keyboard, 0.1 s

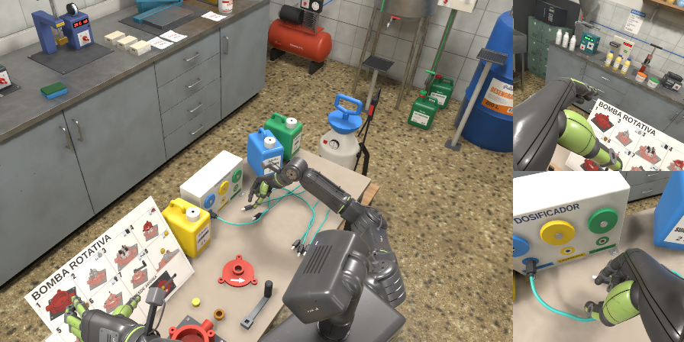R 34 1096 1065, -44 81 -39, -35 25 90, 17, tips 15 25 124, 15 70 126, 6 43 74, -10 40 67, -21 39 59. L -270 774 464, -25 52 82, 97 18 19, 96, tips 15 12 123, 21 -106 124, 4 -106 125, -13 -107 122, -28 -104 102. Base. Camera 1180, 3 66 75, 100 -4 0

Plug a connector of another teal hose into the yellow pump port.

R> d5 f2 w3 i2 q4
